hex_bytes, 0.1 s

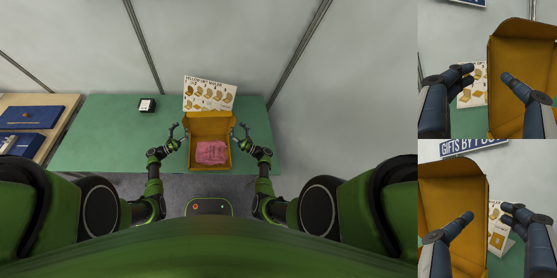R 176 730 472, -41 -27 87, 91 -14 38, 43, tips 0 -31 145, 12 29 147, -12 29 147. L -171 730 470, 40 -28 87, 92 15 -37, 43, tips 0 31 146, 12 -29 147, -12 -29 147. Base. Head 0 62. Camera 993, 0 88 47, 100 0 0

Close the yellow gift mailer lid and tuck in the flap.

8178397FA8648127639708007F280080081180180081180181D7CF7F379D80E8A69608008188008007ED8008007EE800800800800800800
